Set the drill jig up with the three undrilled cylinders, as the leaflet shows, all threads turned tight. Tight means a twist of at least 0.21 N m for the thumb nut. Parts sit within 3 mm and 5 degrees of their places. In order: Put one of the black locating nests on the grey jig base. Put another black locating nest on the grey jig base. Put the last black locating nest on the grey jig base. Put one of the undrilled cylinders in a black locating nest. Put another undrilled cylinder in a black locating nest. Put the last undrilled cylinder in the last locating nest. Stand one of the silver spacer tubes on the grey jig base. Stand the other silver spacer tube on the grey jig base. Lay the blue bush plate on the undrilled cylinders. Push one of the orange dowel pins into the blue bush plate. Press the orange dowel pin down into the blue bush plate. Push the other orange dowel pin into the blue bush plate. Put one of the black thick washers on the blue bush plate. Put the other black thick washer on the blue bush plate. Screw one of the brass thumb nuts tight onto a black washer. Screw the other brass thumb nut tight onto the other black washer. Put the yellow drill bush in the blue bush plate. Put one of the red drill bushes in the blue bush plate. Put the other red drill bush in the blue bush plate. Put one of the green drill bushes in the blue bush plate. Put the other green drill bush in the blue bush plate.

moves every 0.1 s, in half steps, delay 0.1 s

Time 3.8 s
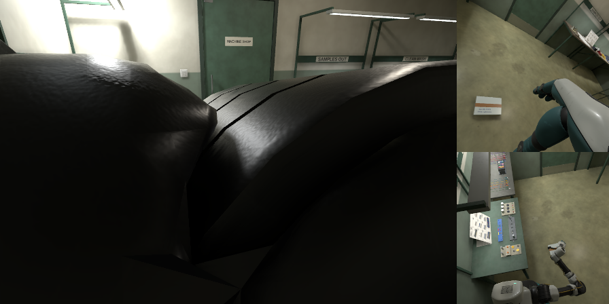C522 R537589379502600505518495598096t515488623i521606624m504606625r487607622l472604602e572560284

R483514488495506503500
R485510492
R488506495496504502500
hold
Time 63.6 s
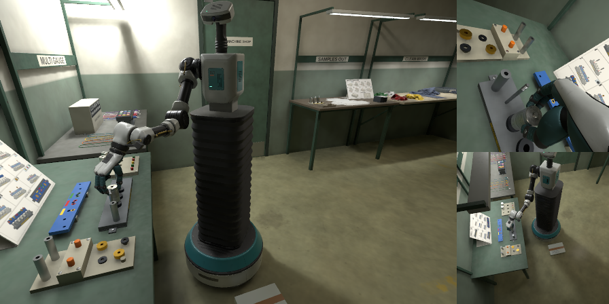C522 R391616437500600500443501418027t515525624i523567625m506567625r490542556l478542551e438571529

R503508501
R501506502
R501506502
R503504501
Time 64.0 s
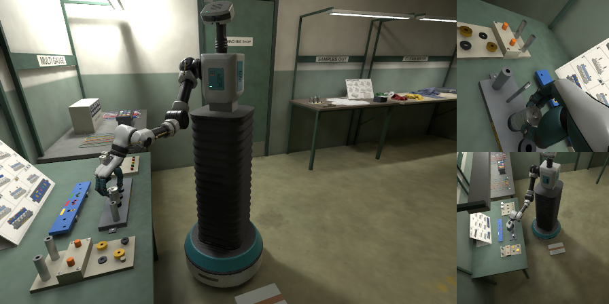C522 R391619437500600500443501418027t515525624i523567625m506567625r490542556l478542551e438572530

R503500501
R504496503
hold
hold
hold
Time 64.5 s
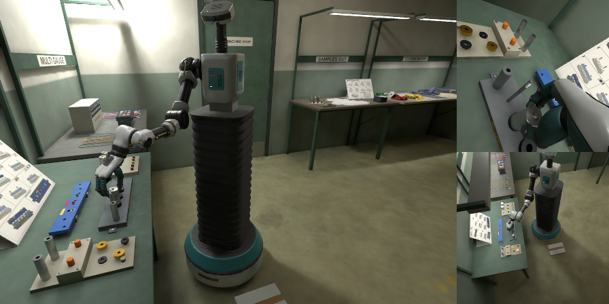C522 R391619437500600500443500418027t515525624i523567625m506567625r490542556l478542551e438572530

hold
R503496501
Rt500518496i499491498m500491497
Rt500501500i500499500m500499500
Rt500498500i500502500m500502500
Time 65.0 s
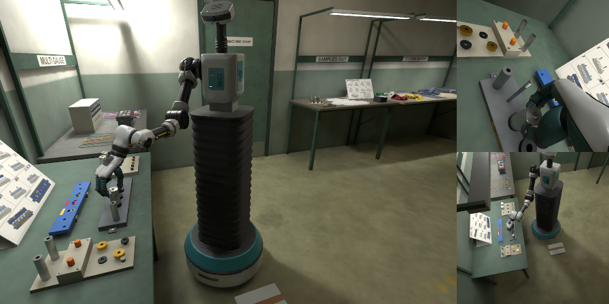C522 R391619437500600500443500418028t515524624i523567625m506567625r490542556l478542551e438572530

Rt500497500i500504500m500504500
Rt500491500i500511500m500511500r500499502l500499501
Rt500491500i500510500m500511500r500497503l501497503
Rt500495500i500506500m500506500r500499506l501498505
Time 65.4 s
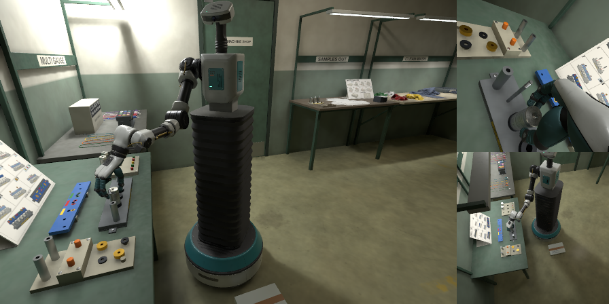C522 R391619437500600500443501418043t515517625i524575626m506575626r490541557l478541551e438572530

Ri500501500r500499504
Rt500501500r500500503l500500502
Rr500500502l500500502
R503486501t500501500r500500502
R503466501r500500502l500500502
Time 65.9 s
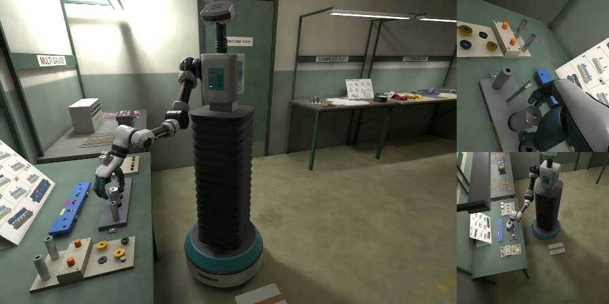C522 R391619437500600500443501418049t515515624i524578626m506579626r490540563l478539556e438572530

R503438501r500500502
R502414504498502501500r500500502l500500502
R489416523501504502500
R469434555501508502500l501500501
